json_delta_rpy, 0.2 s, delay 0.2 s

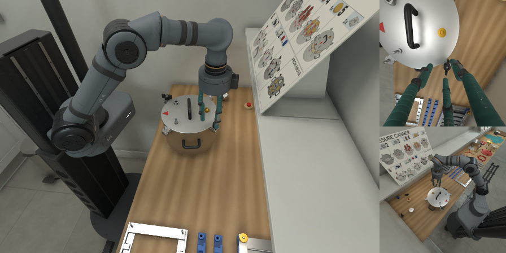R 498 148 187, -1 0 -100, 35 94 0, 55. Base. Camera 626 -389 712, -26 65 -72, 94 34 -4

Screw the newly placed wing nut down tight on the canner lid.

{"arm": {"position": {"x": 0.9, "y": 0.5, "z": 0.2}}}
